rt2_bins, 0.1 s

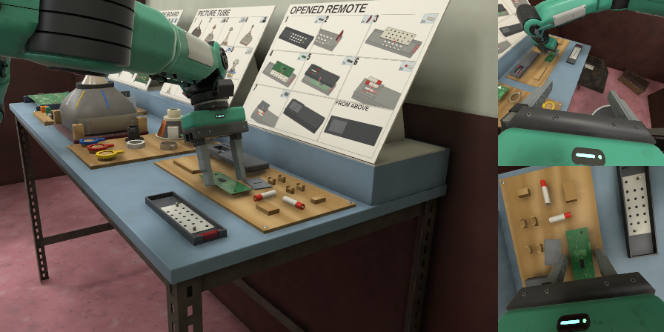R 693 -163 27, 5 -35 -93, -99 -15 0, 56. L 412 82 243, 29 -76 -58, -94 -33 -4, 110. Camera 397 -886 292, 41 86 -30, 90 -43 0

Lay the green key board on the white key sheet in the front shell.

0 128 128 128 128 128 128 164 128 128 128 128 128 128 0
